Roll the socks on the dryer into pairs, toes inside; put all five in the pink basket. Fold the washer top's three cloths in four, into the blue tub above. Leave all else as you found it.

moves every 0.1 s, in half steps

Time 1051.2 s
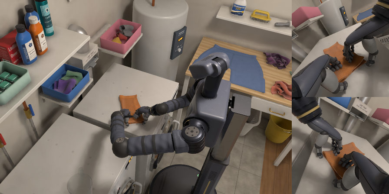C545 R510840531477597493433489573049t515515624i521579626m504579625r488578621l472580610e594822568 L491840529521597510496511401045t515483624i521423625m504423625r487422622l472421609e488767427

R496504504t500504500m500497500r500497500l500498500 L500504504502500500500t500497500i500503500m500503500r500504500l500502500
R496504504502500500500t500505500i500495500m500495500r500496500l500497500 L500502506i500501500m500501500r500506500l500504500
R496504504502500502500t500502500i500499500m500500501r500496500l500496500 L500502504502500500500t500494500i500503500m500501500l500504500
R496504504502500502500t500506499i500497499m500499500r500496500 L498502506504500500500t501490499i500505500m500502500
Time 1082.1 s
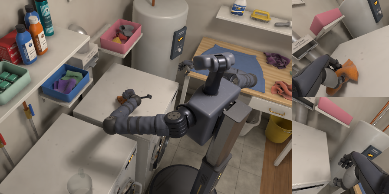C545 R584810624476597508441479578042t515519624i521575625m504575625r487576622l473578609e686782576 L493831571492594533532533411010t516464623i521440625m504439625r487442622l472441610e472771463

hold
hold
Ll500501500
L500494500502500502500t500492498
L492466499512496505500
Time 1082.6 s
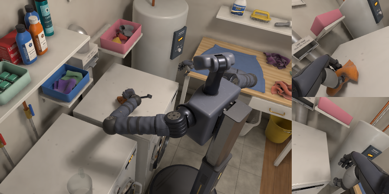C545 R584810624476597508441479578042t515519624i521575625m504575625r487576622l473578609e686782576 L493830571492594533532534411009t516464623i521440625m504439625r487443622l472442610e472771462

L482438495523488508500m500503499
L473424490525482510500i499506499r500502500e496498468
L465420485523480510500
L458420477519476511500
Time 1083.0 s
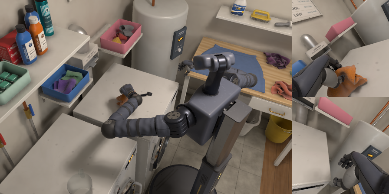C545 R584810624476597508441479578042t515519624i521575625m504575625r487576622l473578609e686781576 L486814570480586547538551423009t515463623i521439626m504439625r487443622l472442610e471770455

L456426473517474509500t501492498i500507498m500504499r501502500l500501500
L462436477515480509500
L470454480511484507500e495486486
L483476489t502491497i500507497m500504498r500503499l500501500e496486494
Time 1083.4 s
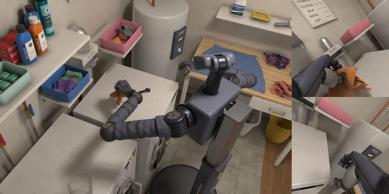C545 R584810624476597508441479578042t515519624i521575625m504575625r487576622l473578609e686782576 L477800564467579552546561436008t514463623i521440626m504439626r488444623l472443610e470768450

Le500498500
Li499507498
hold
Lm500504499
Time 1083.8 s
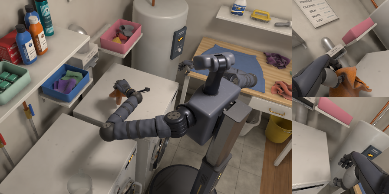C545 R584810624476597508441479578042t515519624i521575625m504575625r487576622l473578609e686782576 L477799564466579552547562437008t514463623i521440626m504439625r487445622l472444610e470768450

hold
hold
hold
hold
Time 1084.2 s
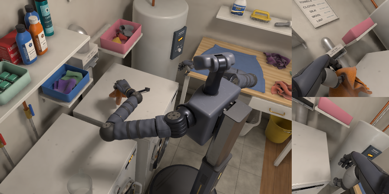C545 R584810624476597508441479578042t515519624i521575625m504575625r487576622l473578609e686782576 L477799564466579552547562437008t514463623i521440626m504440626r487445622l472444610e470768450

hold
hold
hold
hold
